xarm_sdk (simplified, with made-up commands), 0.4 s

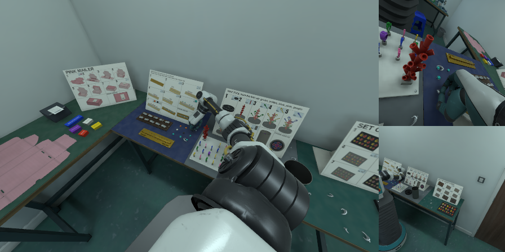R 389 -515 16, 0 0 -100, 31 95 0, 0, tips 18 38 106, 19 52 108, 7 43 68, -10 41 60, -21 41 54. Base. Head -48 47. Camera 48 -66 664, 45 -51 -74, -75 -66 0
arm.set_servo_cartesian([389.3, -514.9, 16.3, 180.0, -0.2, 162.2])
arm.set_gripper_position(0)
arm.move_thumb(17.6, 38.2, 106.3)
arm.move_index(19.0, 52.0, 107.9)
arm.move_middle(6.5, 43.4, 67.6)
arm.move_ring(-9.9, 41.3, 59.6)
arm.move_little(-21.1, 40.8, 54.2)
base.move(0.0, 0.0, 0.0)
head.move(-48.4, 46.9)

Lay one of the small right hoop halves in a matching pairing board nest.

arm.set_servo_cartesian([379.5, -522.7, 87.0, 180.0, -0.2, 162.2])
arm.move_thumb(17.7, 41.0, 104.9)
arm.move_index(19.1, 49.1, 106.3)
arm.move_middle(6.5, 43.4, 67.8)
arm.move_ring(-10.0, 41.2, 59.5)
arm.move_little(-20.7, 40.9, 54.4)
